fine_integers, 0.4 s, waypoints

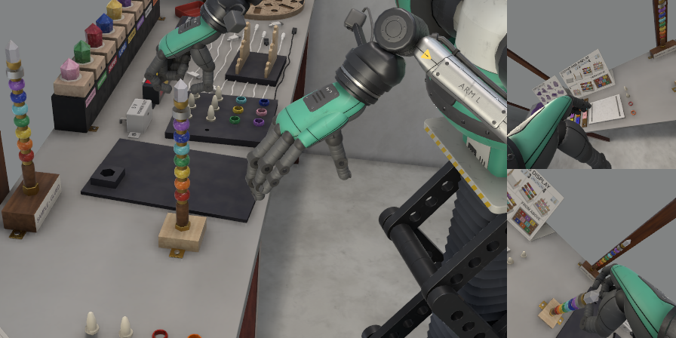R 523 -126 1101, 0 0 -100, 97 -22 0, 17, tips 17 25 106, 17 69 108, 6 44 73, -10 41 65, -21 39 58. L 432 250 1174, 0 0 -100, -100 0 0, 96, tips 15 12 123, 21 -106 124, 4 -106 125, -13 -107 122, -28 -104 102. Base. Camera 712 1075 1751, -21 -81 -55, -97 23 4
52254,-12650,110101,24546,19566,-38,1700,1695,2455,10649,1694,6930,10770,643,4379,7304,-977,4058,6478,-2106,3868,5846,43206,24999,117439,22203,-22199,-12,9600,1509,1201,12308,2107,-10572,12421,399,-10627,12528,-1252,-10684,12157,-2815,-10442,10219,0,0,0

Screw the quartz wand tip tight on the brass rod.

52461,-12749,110043,15009,27529,-29,1708,1663,2404,10632,1689,6875,10778,644,4324,7411,-980,4051,6607,-2117,3890,5972,43213,25004,117412,22211,-22203,-28,9600,1509,1201,12308,2107,-10572,12421,399,-10627,12528,-1252,-10684,12157,-2815,-10442,10219,4,18,1
